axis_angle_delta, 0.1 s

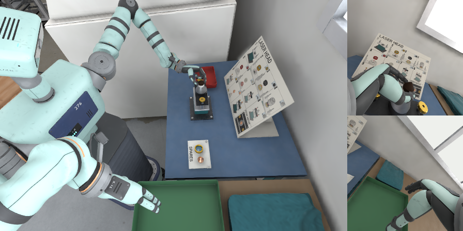R 480 -139 351, 0 0 -100, 100 0 0, 81, tips 13 -10 103, 18 89 104, 3 90 105. L 444 414 198, 66 -69 -31, -72 -69 0, 15, tips 12 -21 104, 13 -59 106, 5 -38 53. Base. Camera 636 -160 801, -32 48 -82, 91 41 -11

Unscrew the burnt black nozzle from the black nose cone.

right position: 0.0 0.0 0.0; rotation: 0.41 -0.91 -0.03 0.1
left position: 0.0 0.1 1.0; rotation: 0.21 -0.84 -0.50 0.1; gripper: 1.8; thumb: 0.0 0.4 0.0; index: 0.0 -0.2 0.0; middle: 0.0 0.0 0.1
base: 0.0 0.0 0.0
